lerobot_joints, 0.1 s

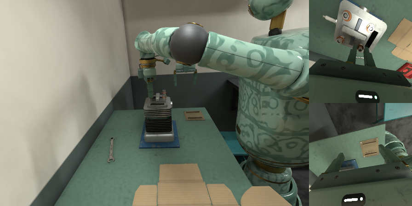R joints 122 68 -106 126 -115 109 -77, 398 -296 181, 0 0 -100, -99 -16 0, 104. L joints 118 9 -101 73 -103 106 -132, 541 24 224, -1 -1 -100, -35 94 0, 21. Torso joints 281. Base. Camera 380 678 458, 20 -90 -38, -98 -19 -6
{"right_j1.pos": 122.3, "right_j2.pos": 68.1, "right_j3.pos": -105.7, "right_j4.pos": 125.8, "right_j5.pos": -114.9, "right_j6.pos": 108.8, "right_j7.pos": -77.4, "right_grip.pos": 94, "left_j1.pos": 118.3, "left_j2.pos": 9.4, "left_j3.pos": -101.4, "left_j4.pos": 72.8, "left_j5.pos": -103.3, "left_j6.pos": 106.2, "left_j7.pos": -132.3, "left_grip.pos": 19, "t1.pos": 281.4, "forward.pos": 0.0, "left.pos": 0.0, "turn_left.pos": 0.0}

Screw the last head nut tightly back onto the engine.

{"right_j1.pos": 122.3, "right_j2.pos": 68.1, "right_j3.pos": -105.7, "right_j4.pos": 125.8, "right_j5.pos": -114.9, "right_j6.pos": 108.8, "right_j7.pos": -77.4, "right_grip.pos": 94, "left_j1.pos": 117.6, "left_j2.pos": 9.7, "left_j3.pos": -100.1, "left_j4.pos": 73.1, "left_j5.pos": -104.9, "left_j6.pos": 107.1, "left_j7.pos": -103.2, "left_grip.pos": 19, "t1.pos": 281.3, "forward.pos": 0.0, "left.pos": 0.0, "turn_left.pos": 0.0}
